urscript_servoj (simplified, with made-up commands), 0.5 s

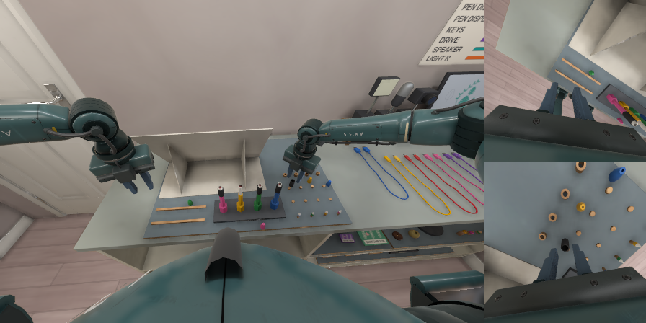R joints 94 42 -119 91 -87 63 -87, 488 -237 70, 0 0 -100, -71 -70 0, 29. L joints 116 56 -121 121 -85 77 -100, 391 247 193, 3 5 -100, 33 -94 -4, 29. Torso joints 407. Base. Head -4 46. Camera 110 -6 556, 70 -5 -71, -8 -100 0
right: servoj([1.6487, 0.7319, -2.0852, 1.5920, -1.5121, 1.1072, -1.5169])
right: rq_move(188)
left: servoj([2.0191, 0.9850, -2.1043, 2.1093, -1.4854, 1.3486, -1.7500])
left: rq_move(188)
set_torso([0.407])
set_base([0.000, 0.000, 0.0000])
set_head([-0.0774, 0.7953])

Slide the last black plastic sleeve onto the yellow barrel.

right: servoj([1.5934, 0.7010, -2.1107, 1.5464, -1.5324, 1.0448, -1.5171])
left: servoj([2.0141, 0.9845, -2.1071, 2.1095, -1.4911, 1.3436, -1.7485])
set_torso([0.409])
set_base([0.000, 0.000, 0.0001])
set_head([-0.0753, 0.7953])
